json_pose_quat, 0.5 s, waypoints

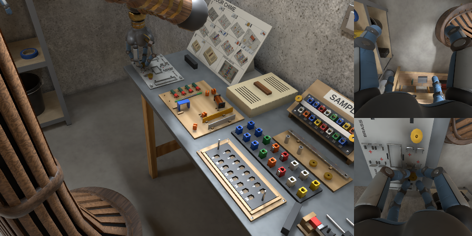R 631 73 40, 1 0 -100, -35 94 -1, 29, tips 0 -24 179, 25 0 179, 0 24 179, -25 0 179. L 293 654 277, 0 0 -100, 39 -92 0, 195, tips 0 110 179, 110 0 179, 0 -110 179, -110 0 179. Base. Camera -300 -780 788, 61 43 -66, 57 -82 0
{"right": {"position": [0.631, 0.073, 0.040], "rotation": [0.003, -0.177, 0.984, -0.002], "gripper": 0.029, "thumb": [0.000, -0.024, 0.179], "index": [0.025, 0.000, 0.179], "middle": [0.000, 0.024, 0.179], "ring": [-0.025, 0.000, 0.179]}, "left": {"position": [0.293, 0.654, 0.277], "rotation": [0.001, -0.980, -0.197, 0.001], "gripper": 0.195, "thumb": [0.000, 0.110, 0.179], "index": [0.110, 0.000, 0.179], "middle": [0.000, -0.110, 0.179], "ring": [-0.110, 0.000, 0.179]}, "base": [0.000, 0.000, 0.000]}

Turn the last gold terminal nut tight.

{"right": {"position": [0.631, 0.074, 0.041], "rotation": [0.003, -0.621, 0.784, -0.002], "thumb": [0.000, -0.023, 0.179], "middle": [0.000, 0.025, 0.179]}, "left": {"rotation": [0.002, -0.980, -0.197, 0.001]}}
